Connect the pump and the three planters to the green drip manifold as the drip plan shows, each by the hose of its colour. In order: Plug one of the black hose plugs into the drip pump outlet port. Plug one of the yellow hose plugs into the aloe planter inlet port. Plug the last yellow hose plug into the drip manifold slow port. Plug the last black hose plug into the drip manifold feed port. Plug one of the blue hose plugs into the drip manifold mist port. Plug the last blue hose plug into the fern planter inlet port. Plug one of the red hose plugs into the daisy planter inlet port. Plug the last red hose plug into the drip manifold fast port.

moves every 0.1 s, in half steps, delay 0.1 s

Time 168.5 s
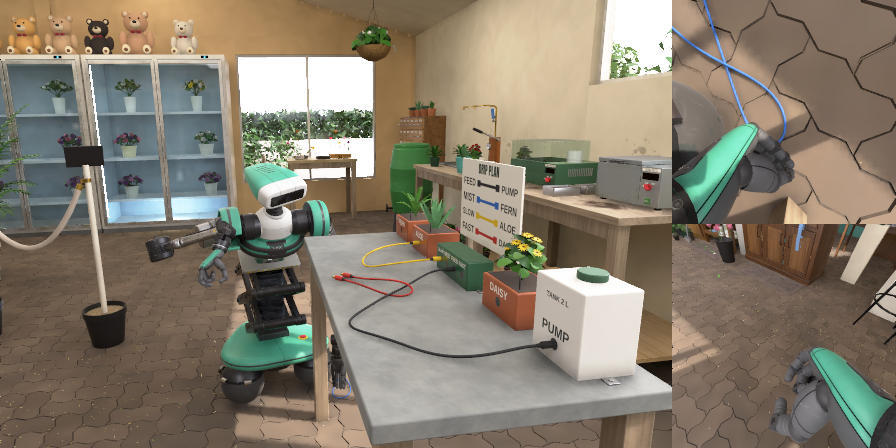C511 R386639661533589469412518457013t517527607i517567608m506543575r490540566l479539560e316615714 L502802765502568427498427432000t515459625i521449626m504450625r488449622l472395602e492676817

L514470512498498494500t503475487i499515493m500507496l500502501e397500538
L513466516498496494500t502486494i499510496m500503498l500499500e384498519
L512472517498496494500t501496498i497504498m501501500l500497498e401496503
L506486513t501504501i497499500m501500500l500499499e443498494
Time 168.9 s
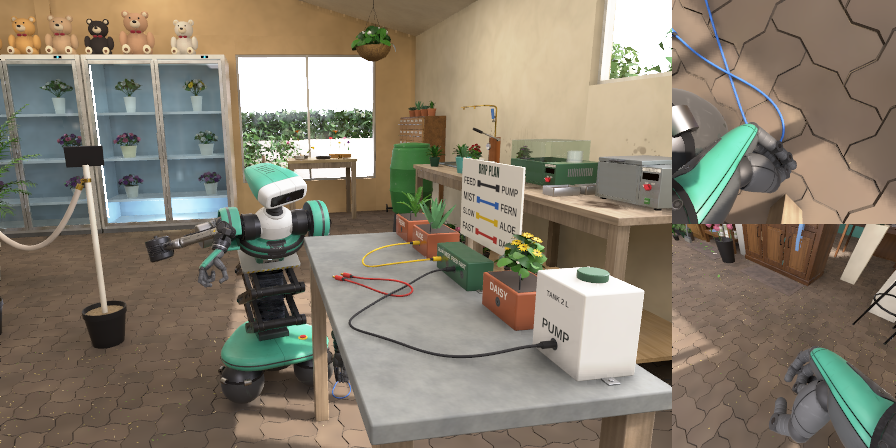C511 R386639661533589469412518457013t517527607i517567608m506543575r490540566l479539560e316615714 L505796768505567426497426433000t513454622i522449625m504450625r488449622l472396602e471675822

Ll500501501e478500494
Lt501502500m499500500l499502501
Li500501500
Lt501502500l500497498
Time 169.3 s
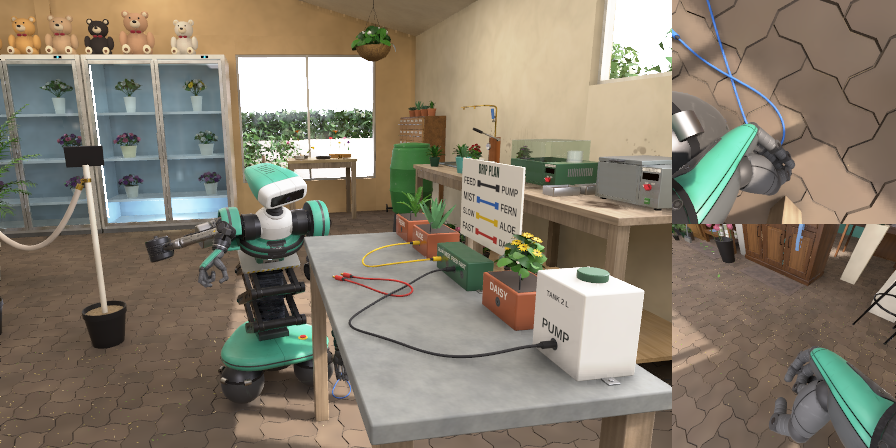C511 R386639661533589469412518457013t517527607i517567608m506543575r490540566l479539560e316615714 L505796768505567426497426433000t514456622i522449626m503450625r488449622l472399604e469675822

Lt501502500l500495497
hold
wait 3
Lm501500500
hold
